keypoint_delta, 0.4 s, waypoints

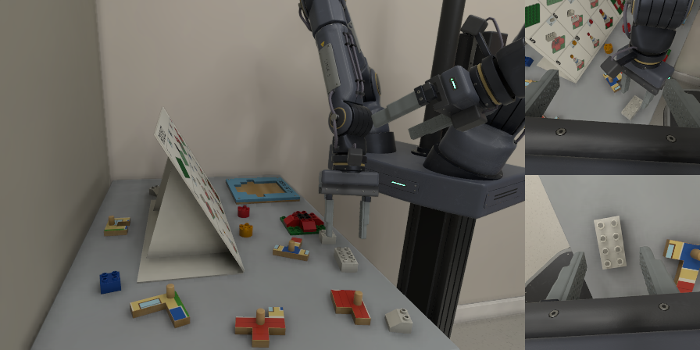R 179 303 663, -1 95 -30, -100 0 4, 56. L 226 76 582, -63 53 56, 75 24 62, 110. Base. Camera 367, 1 28 96, 100 -4 0

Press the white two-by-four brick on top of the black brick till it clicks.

R500541487506499503505499491 L500500500501500500501500500
